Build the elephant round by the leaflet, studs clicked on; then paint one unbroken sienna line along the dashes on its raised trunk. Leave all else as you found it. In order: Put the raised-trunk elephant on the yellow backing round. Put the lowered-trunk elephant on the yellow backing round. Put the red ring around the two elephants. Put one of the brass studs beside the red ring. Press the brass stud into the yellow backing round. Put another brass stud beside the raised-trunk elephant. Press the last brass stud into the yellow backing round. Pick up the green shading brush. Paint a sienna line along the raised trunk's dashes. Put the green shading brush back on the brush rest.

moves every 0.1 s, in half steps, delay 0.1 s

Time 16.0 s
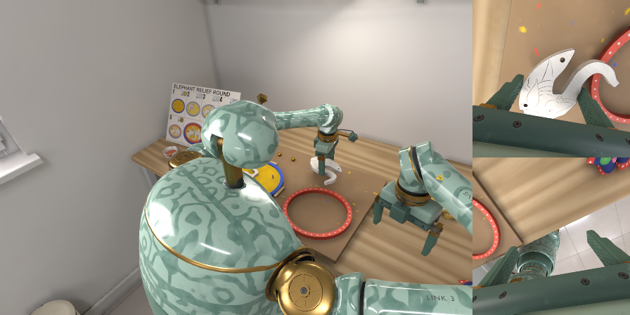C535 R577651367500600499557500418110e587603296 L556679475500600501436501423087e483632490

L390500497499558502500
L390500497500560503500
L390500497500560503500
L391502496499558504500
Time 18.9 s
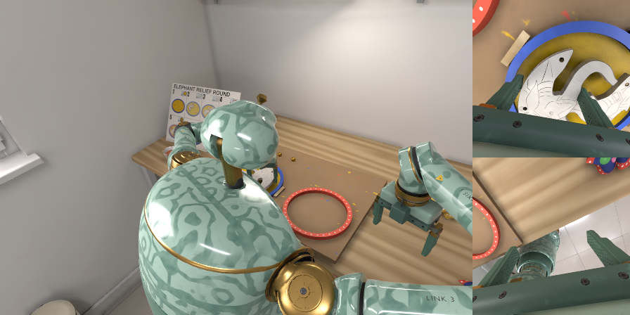C535 R577651367500600500557499418110e587603296 L501687473500600500402500519087e433637496

L497518500
L499514502
hold
hold
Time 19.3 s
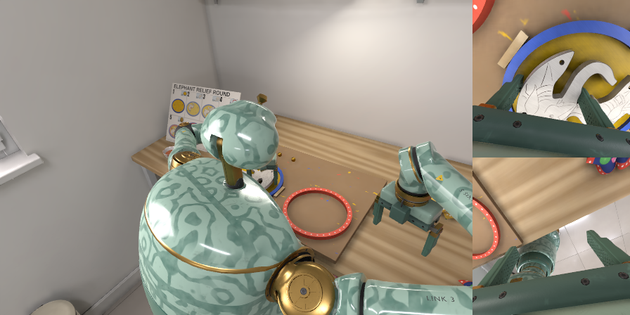C535 R577651367500600500557499418110e587603296 L501689473499600500402499519086e433638496

hold
L498498503
L498490503
L499476502
L498468499
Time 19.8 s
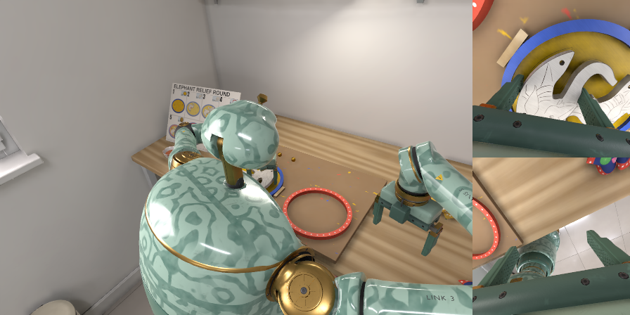C535 R578651367500600499557499418110e587603296 L501688474499600500402499519086e433637496

L500474497
L500484500
L500492500
hold
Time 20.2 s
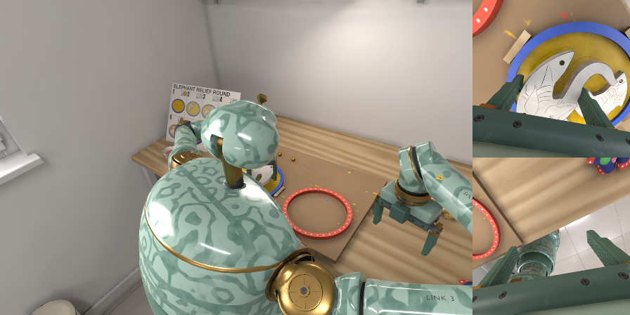C535 R577651367500600499557499418110e587603296 L501683474499600500402499519086e433635497

hold
hold
L497506498498502509500
L495510496498504519500
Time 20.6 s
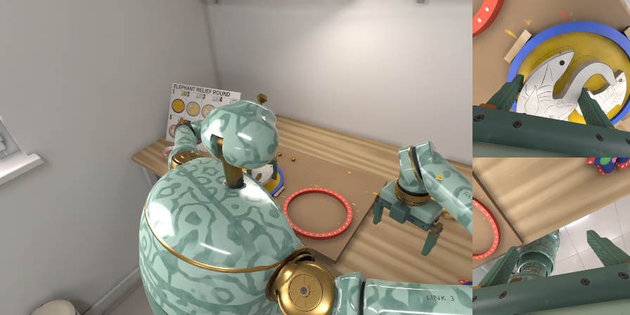C535 R577650367500600499557499418110e587603296 L501684473495600499402495519086e434635497

L497510498498504519500
L500508497499504514500
L497504498
L498500499500502503500
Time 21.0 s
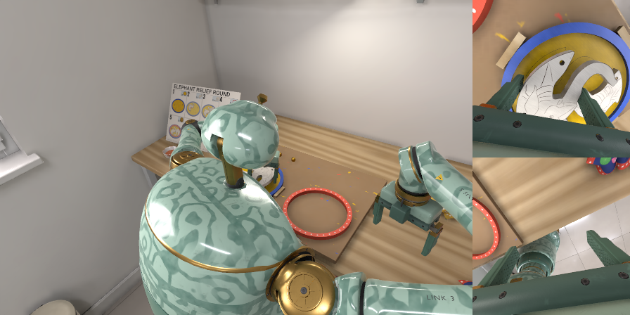C535 R578651367500600499557499418110e587603296 L500686473486599499403487522086e440636498

hold
hold
L500502500
L500504500502498501500
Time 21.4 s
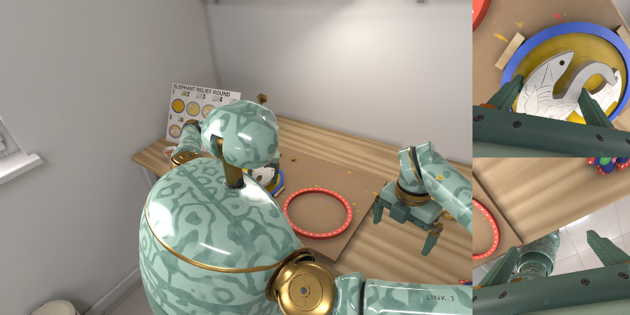C535 R577651367500600499557499418110e587603296 L500686473486599499403486522086e440636498

L498504499
L500504497
L498506499
L500508500
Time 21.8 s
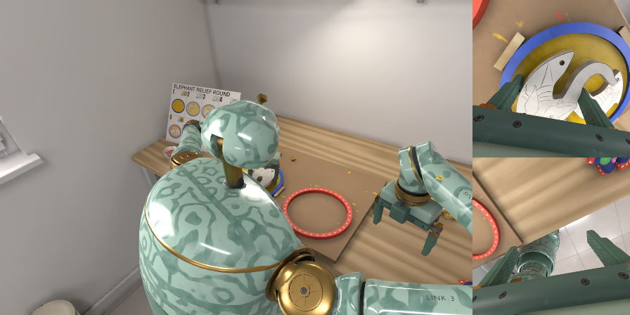C535 R577651367500600499557499418110e587603296 L500687473485599499403485521086e441637498

L500508500
L498510499
L498512499
L500512500
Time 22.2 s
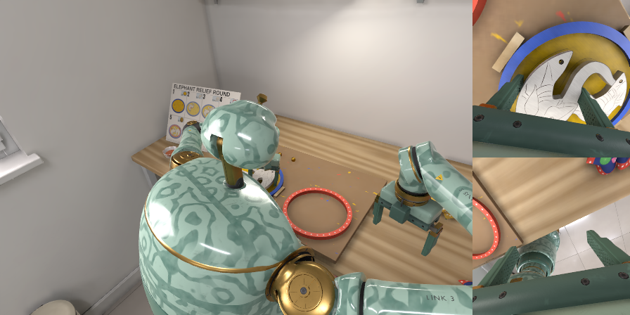C535 R577650367500600500557499418110e587603296 L500689473486599500403486521086e440638497

L498518499499500502500
L497524500
L497526500
L497530500
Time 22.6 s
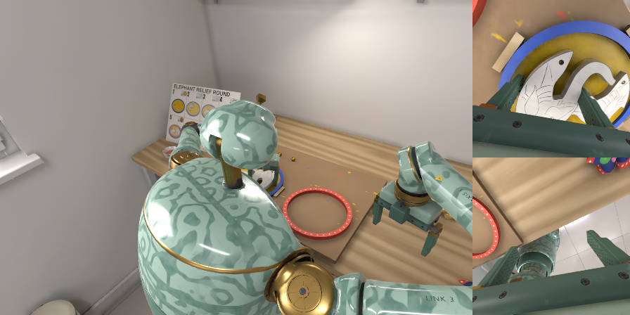C535 R577650367500600500557499418110e587603296 L500689473489599500403489522086e439638497

hold
hold
hold
L498518499
L497508500
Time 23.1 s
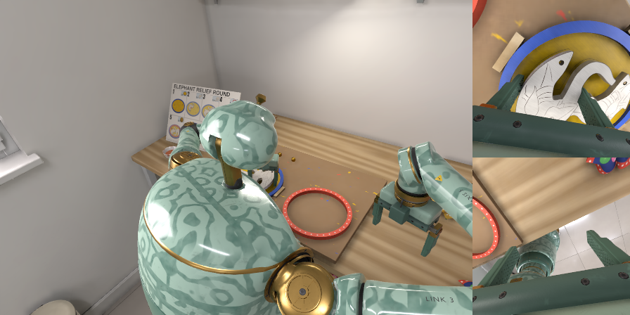C535 R577650367500600500557499418110e587603296 L500689473490599500403490522086e438638497

L498496499
L498486499
L498482499
L500482500
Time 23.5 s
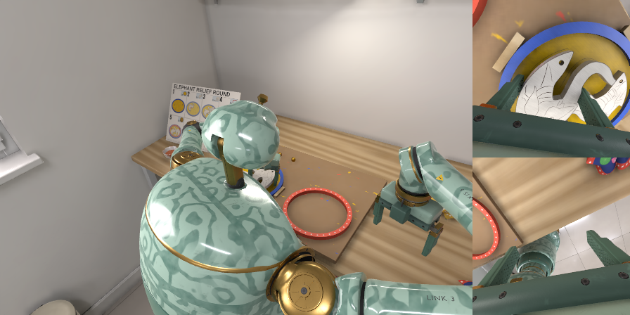C535 R578651367500600499557499418110e587603296 L501687473485599499403486522086e441637498

hold
L500496500
hold
hold
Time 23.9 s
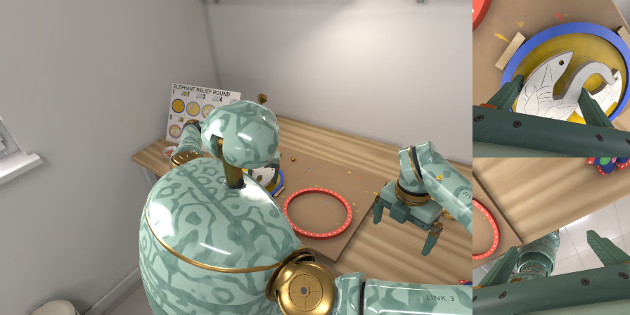C535 R577650367500600499557499418110e587603296 L500686473485599499403486522086e441636498

L497502498495500503500
L497504498489500507500
L498506499492500507500
L498506499
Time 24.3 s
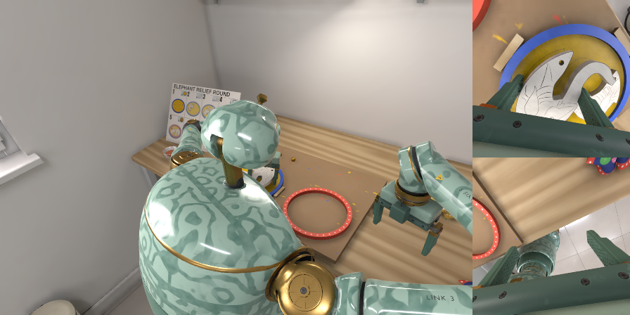C535 R577650367500600499557499418110e587603296 L500687473482598494404483522086e441636498

L498506499
L498506499
L500508500
L500510500
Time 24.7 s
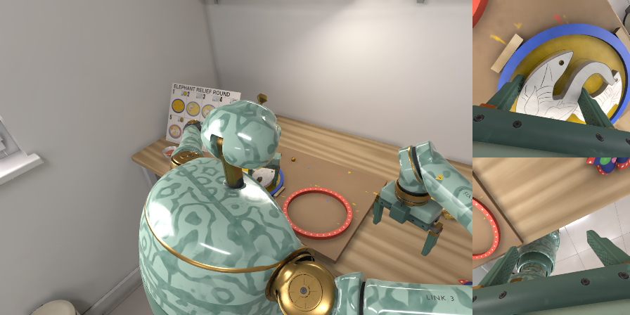C535 R577650367500600499557499418110e587603296 L500688473482598494404483522086e441637497

L499512502
L499516502
L499522502
L499526502499500504500
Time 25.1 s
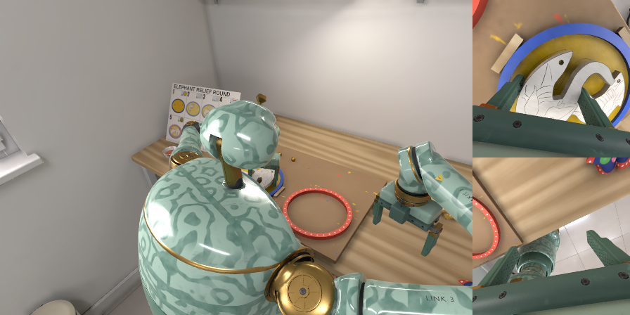C535 R577650367500600500557499418110e587603296 L500688473485599494404486523086e440638497

L499530502
L497532500
L497532500
hold
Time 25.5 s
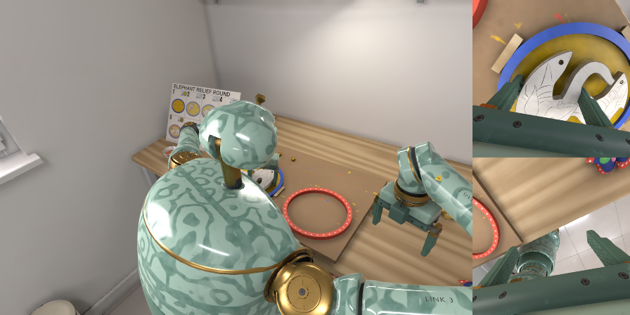C535 R577650367500600500557499418110e587603296 L500689473488599494403489523086e438638497

hold
L499522502
L497512500
L498500499
L500490500
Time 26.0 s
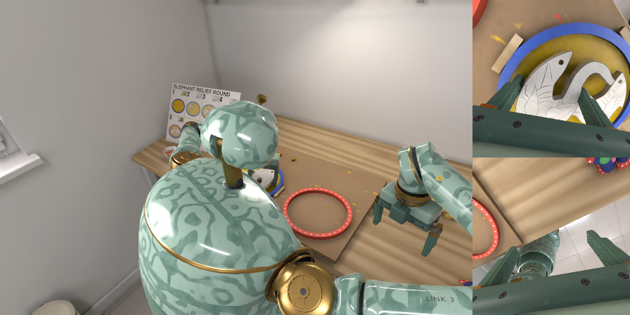C535 R578651367500600499557499418110e587603296 L500688473484598494404485523086e440638497

L500486500
L498484499
hold
hold
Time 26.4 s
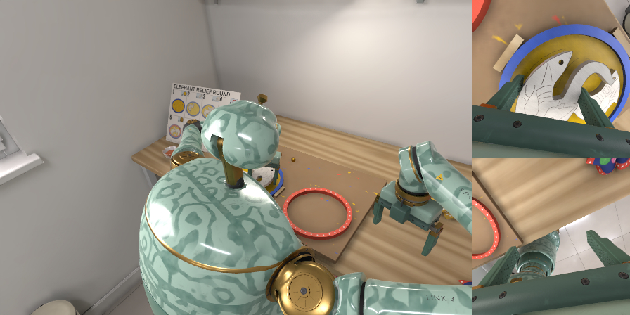C535 R577650367500600499557499418110e587603296 L500686473482598494404484523086e441636498

hold
hold
L500484500
L507472501
L528468504498500499500
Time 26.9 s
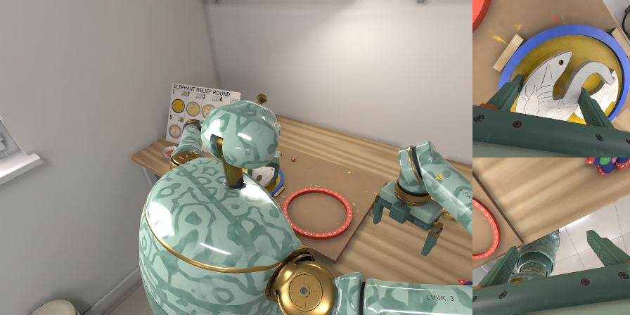C535 R577650367500600499557499418110e587603296 L500684473482598494404484523086e442635498

L551474507495500496500
L578484511494500495500
L597494513493498492500
L604498513492498491500
